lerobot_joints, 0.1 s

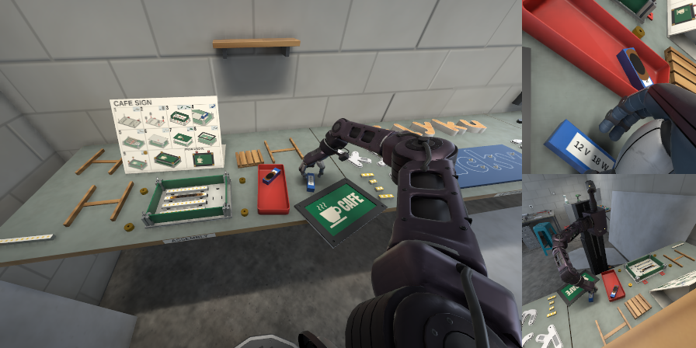R joints 96 66 -117 56 132 -64 -75, 492 -459 874, -11 -14 -98, 61 77 -17, 37, tips 13 15 104, 20 64 105, 6 64 105, -8 33 56, -18 33 50. Torso joints 621. Base. Head -28 42. Camera 125 -42 1349, 66 -34 -67, -47 -89 0
{"j1.pos": 95.6, "j2.pos": 65.6, "j3.pos": -116.8, "j4.pos": 55.5, "j5.pos": 131.6, "j6.pos": -63.9, "j7.pos": -74.6, "grip.pos": 45, "thumb_x.pos": 12.7, "thumb_y.pos": 14.9, "thumb_z.pos": 104.1, "index_x.pos": 19.7, "index_y.pos": 64.0, "index_z.pos": 105.2, "middle_x.pos": 5.5, "middle_y.pos": 64.3, "middle_z.pos": 104.8, "ring_x.pos": -8.4, "ring_y.pos": 33.5, "ring_z.pos": 55.6, "little_x.pos": -18.0, "little_y.pos": 32.9, "little_z.pos": 50.3, "t1.pos": 620.8, "forward.pos": 0.0, "left.pos": 0.0, "turn_left.pos": 0.0, "pan.pos": -27.7, "tilt.pos": 42.0}

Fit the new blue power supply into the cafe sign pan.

{"j1.pos": 92.8, "j2.pos": 64.6, "j3.pos": -118.9, "j4.pos": 54.5, "j5.pos": 135.1, "j6.pos": -60.6, "j7.pos": -77.4, "grip.pos": 45, "thumb_x.pos": 12.7, "thumb_y.pos": 14.3, "thumb_z.pos": 104.1, "index_x.pos": 19.4, "index_y.pos": 63.7, "index_z.pos": 105.2, "middle_x.pos": 5.5, "middle_y.pos": 64.0, "middle_z.pos": 104.8, "ring_x.pos": -8.5, "ring_y.pos": 33.5, "ring_z.pos": 55.0, "little_x.pos": -17.8, "little_y.pos": 32.9, "little_z.pos": 50.4, "t1.pos": 621.9, "forward.pos": 0.0, "left.pos": 0.0, "turn_left.pos": 0.0, "pan.pos": -27.7, "tilt.pos": 42.0}
